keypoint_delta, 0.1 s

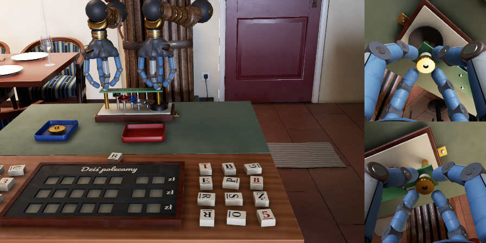R -323 434 1513, 0 100 0, -38 0 93, 38, tips 0 -29 179, 29 0 178, 0 29 179, -29 0 179. L -110 435 1506, 1 100 0, -16 0 -99, 38, tips 0 29 179, 29 0 179, 0 -29 179, -29 0 179. Base. Camera 1337, -1 37 93, 100 3 0

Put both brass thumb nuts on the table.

R500499500499499504502499496t500504500i497500501m500496500r504500500 L500499500501499505499499495t500495500i497500500m500504500r503500500 B500500500
